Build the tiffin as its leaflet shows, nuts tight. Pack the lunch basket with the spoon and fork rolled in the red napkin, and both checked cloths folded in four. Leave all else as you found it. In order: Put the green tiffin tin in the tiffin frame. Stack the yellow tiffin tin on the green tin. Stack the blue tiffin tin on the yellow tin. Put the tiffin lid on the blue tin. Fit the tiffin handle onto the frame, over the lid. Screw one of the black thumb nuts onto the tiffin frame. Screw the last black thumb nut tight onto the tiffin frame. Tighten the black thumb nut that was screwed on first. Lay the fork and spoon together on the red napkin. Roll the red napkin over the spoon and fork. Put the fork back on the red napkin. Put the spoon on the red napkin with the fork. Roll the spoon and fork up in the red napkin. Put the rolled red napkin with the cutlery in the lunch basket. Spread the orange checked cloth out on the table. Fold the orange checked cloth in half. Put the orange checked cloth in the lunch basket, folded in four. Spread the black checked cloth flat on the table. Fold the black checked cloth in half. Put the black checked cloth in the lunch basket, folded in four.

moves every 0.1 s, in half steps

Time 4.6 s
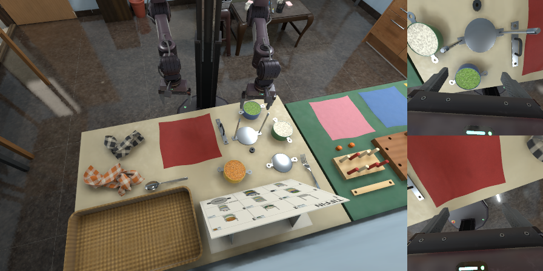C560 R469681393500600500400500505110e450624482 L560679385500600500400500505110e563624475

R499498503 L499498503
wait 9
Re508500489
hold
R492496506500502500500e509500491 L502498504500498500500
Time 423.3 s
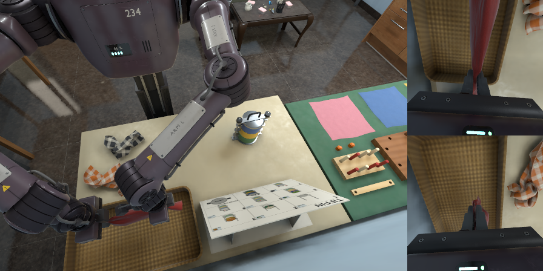C560 R422675261500600500477500597004e366578301 L467675272500600500477500597007e512579325

R504490458 L504490458
R502492477 L502492477
hold
hold
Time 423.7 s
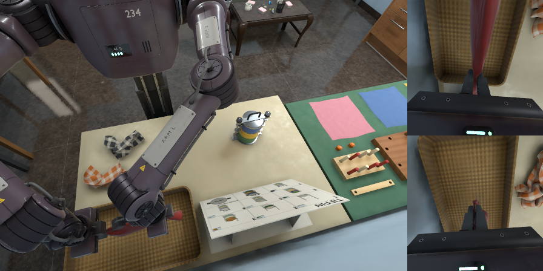C560 R422673255500600500476500597004e369577300 L467674266500600500477500597007e506579324

R502498504
hold
L504500503
hold
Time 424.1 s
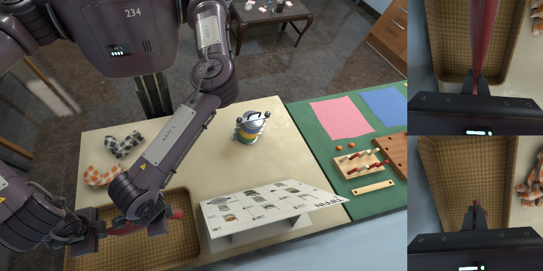C560 R422673255500600500477500597004e369577300 L467673266500600500477500597007e507579324

hold
hold
R500498504 L503500505
R502510504e510514497 L503510505e493514499
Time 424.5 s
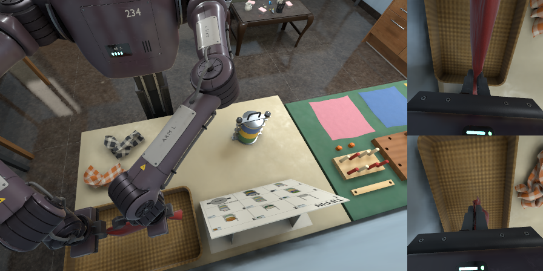C560 R422674255500600500477500597004e369577300 L467674266500600500477500597007e507579324

R502526504e510530497 L502526504e491530500
R501538502e508544498 L502540504e491544500
R500546500e510548497 L502548504e491550500
R499552503e510550497 L502552504e489552501
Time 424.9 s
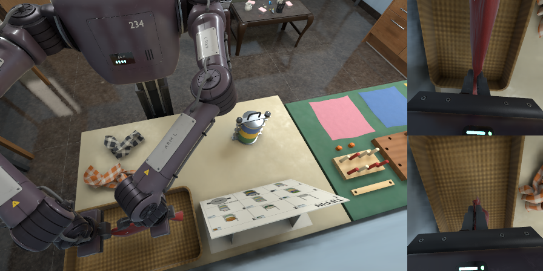C560 R422682255500600500477500597004e370586300 L467683266500600500477500597007e506587324

R500546504e508548498 L502546504e491550500
R502542504e508548498 L503540505e493548499
R502540504e508546498 L503540505e493546499
R500538504e508544498 L502538504e493544499
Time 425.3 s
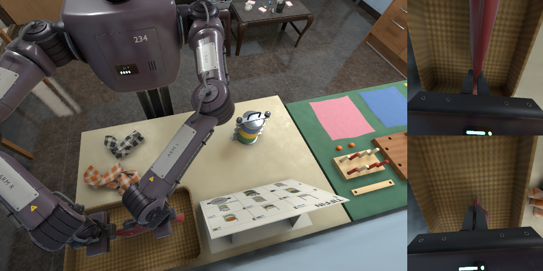C560 R422693255500600500477500597004e370596300 L467693266500600500477500597007e506597324

R502528504e505540497 L502528504e495540498
R501512502e507524496 L502512504
hold
hold
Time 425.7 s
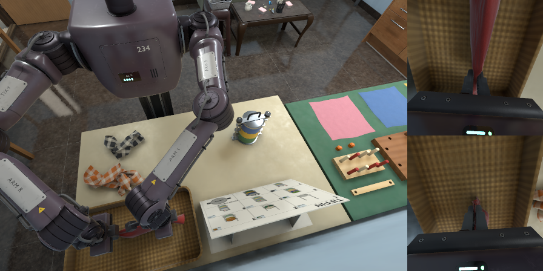C560 R422697255500600500477500597004e369601300 L467697266500600500477500597007e507602324

hold
hold
L502500504
hold
hold
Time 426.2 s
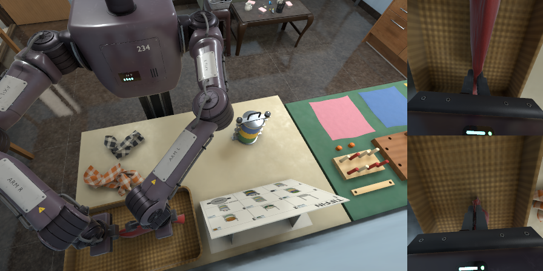C560 R422697255500600500477500597004e370601300 L467697266500600500477500597007e506602324

R498506510 L501506511
R496514515 L499514516
R496518520504500500500 L497518521503500501500
R495518522508500503500 L496518524507500501500
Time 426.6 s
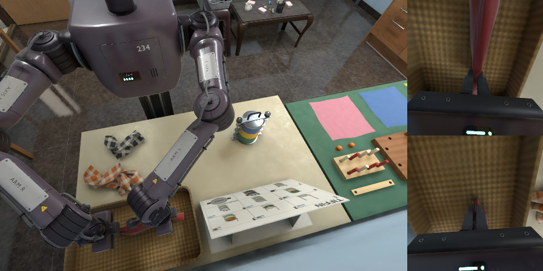C560 R421701258500600502477498597004e369602300 L467701269500600502477498597007e507604324

R494518525508500503500 L497518526510500502500
R494516525508500503500 L497518526508500503500
R496516524510500502500 L497518526508500503500
R496516524510500502500e518504496 L497516526508500503500
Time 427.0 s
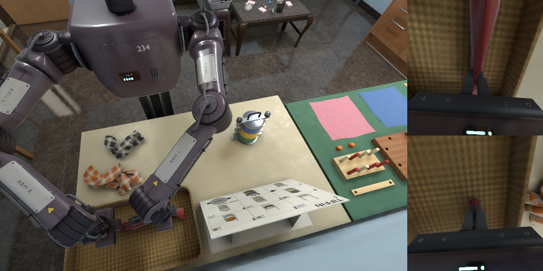C560 R420705263498600509477491597004e370604300 L466705274498600508477491597007e506607324

R496514524508500503500e516500497 L496514524510500502500
R495510522508500503500e516500497 L496510524510500502500
R494510523508500503500e513504498 L496508524508500503500
R495508522508500503500 L498508523508500503500
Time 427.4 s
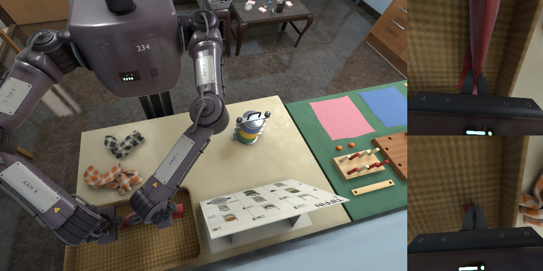C560 R419708267496599515477484596004e372604300 L464708278496599515477484596007e505609325

R496508524510500502500 L499508525510500502500
R496508524510500502500 L497508526510500502500
R494508528516500505500e532504493 L497510530515500504500e465504497
R494506529521500505500e549500491 L495508531522500505500e445504502
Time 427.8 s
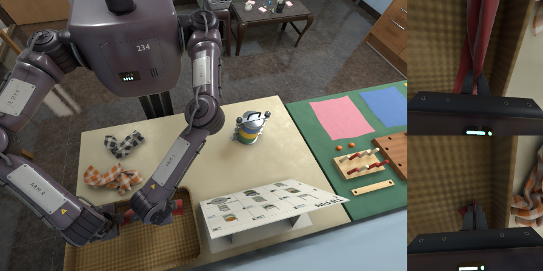C560 R417710273494596526478473594004e375605299 L463710284494596526478473594007e501610325

R497502517515500504500e535500494 L498500519e456506502
hold
hold
R500498504
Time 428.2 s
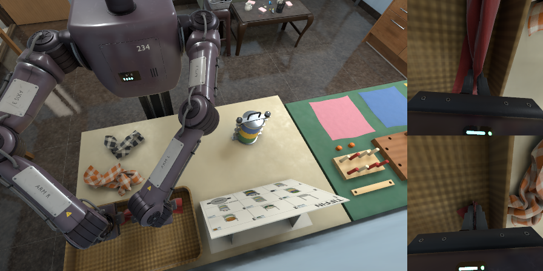C560 R417710274493595530478469592004e378605299 L463710285493595529478470593007e497611325

hold
hold
hold
L504498507
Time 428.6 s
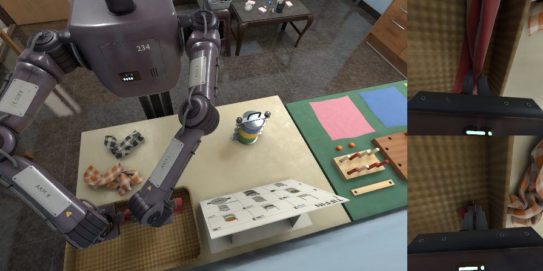C560 R417710274493595530478469592004e378605299 L463710285493595529478470593007e497611325

hold
hold
hold
R502500499497500499500 L504498500
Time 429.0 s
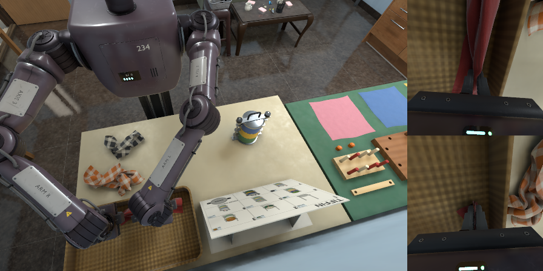C560 R417710274493595530478469592004e378605299 L463710285493595529478470593007e498611325

R504502494496500500500 L504500496498500501500
R503500492496500500500 L505500493496500500500
R505498491496500500512 L505500493495500498510
R502498495497500499500 L505498497497500499509
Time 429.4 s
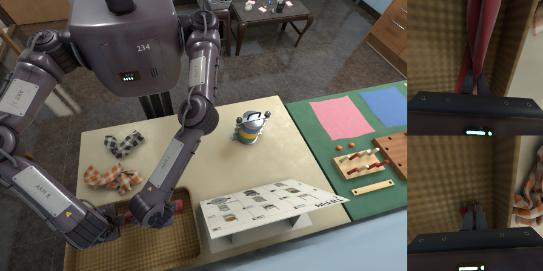C560 R418711271493596527478472593004e378605299 L464711282494596527478472593007e497611325

R500498500499500498522 L502496504500500500519
R501496502497500499500 L503496505497500499500
R501494502496500500519 L502494504495500498512
R503492501493500499500 L504492503493500499500
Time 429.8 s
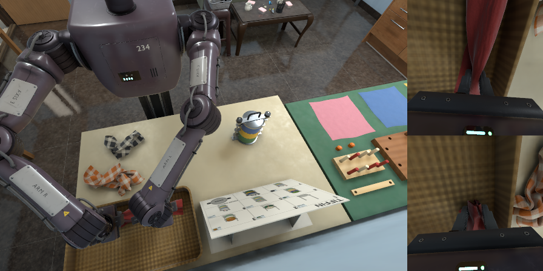C560 R418710271494597525477475594028e377604299 L464710282494597525477475594017e498610325

R504488500492500497500 L503488501493500499500
R503478496490500498500 L504480498490500498500
R502468495487500497500 L504470498487500497500
R503466496487500497500 L504464498487500497500
